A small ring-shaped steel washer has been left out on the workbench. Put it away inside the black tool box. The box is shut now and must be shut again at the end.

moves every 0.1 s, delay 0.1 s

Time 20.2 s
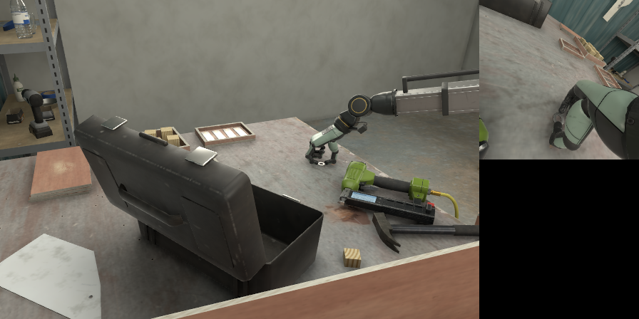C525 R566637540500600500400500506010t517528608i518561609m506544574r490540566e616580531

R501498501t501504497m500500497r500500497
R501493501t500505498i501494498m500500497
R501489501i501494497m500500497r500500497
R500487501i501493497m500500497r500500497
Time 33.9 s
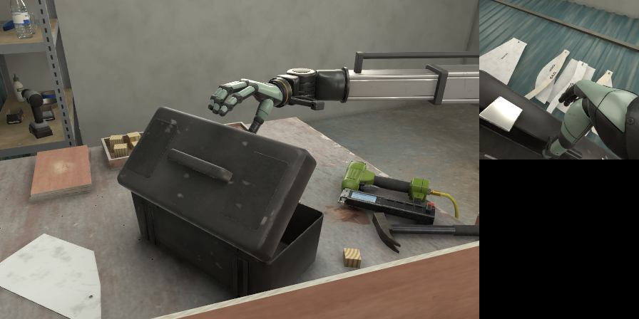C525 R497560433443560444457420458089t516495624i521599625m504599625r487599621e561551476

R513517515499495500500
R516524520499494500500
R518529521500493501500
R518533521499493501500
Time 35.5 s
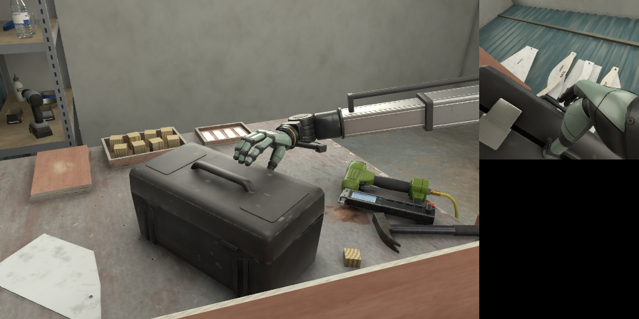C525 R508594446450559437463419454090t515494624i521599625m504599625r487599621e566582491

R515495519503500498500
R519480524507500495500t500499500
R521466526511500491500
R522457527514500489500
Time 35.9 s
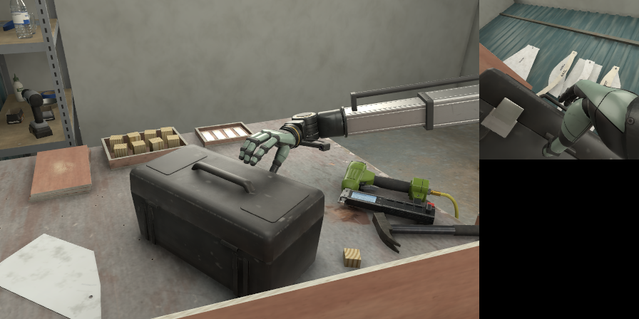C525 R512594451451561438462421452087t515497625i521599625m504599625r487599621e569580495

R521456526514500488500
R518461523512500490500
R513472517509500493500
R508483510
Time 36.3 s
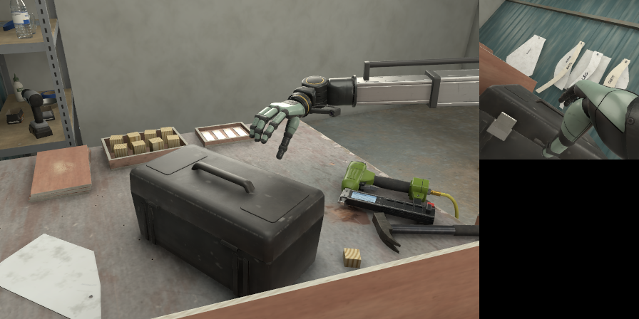C525 R519581459459575448453434441088t515495625i521599626m504599625r487599621e575560500

hold
hold
hold
hold
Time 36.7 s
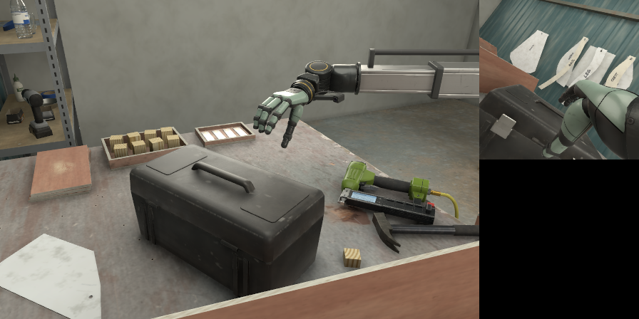C525 R521578461462579452451438438088t515495625i521599626m504599625r487599621e576554501

hold
hold
hold
hold
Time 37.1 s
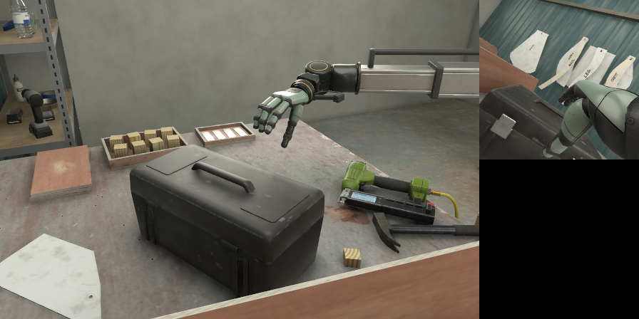C525 R521578462462579452451438438088t515495625i521599626m504599625r487599621e576554501

hold
hold
hold
hold
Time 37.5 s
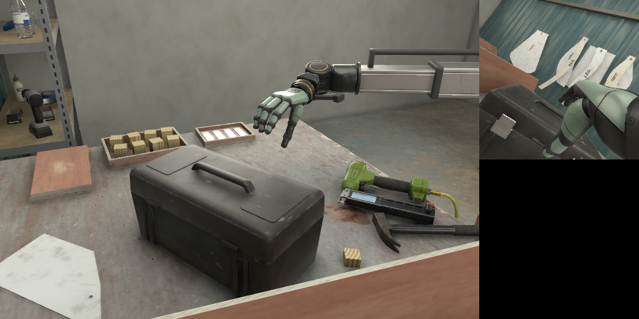C525 R521578462462579452451438438088t515495625i521599626m504599625r487599621e576554501

done
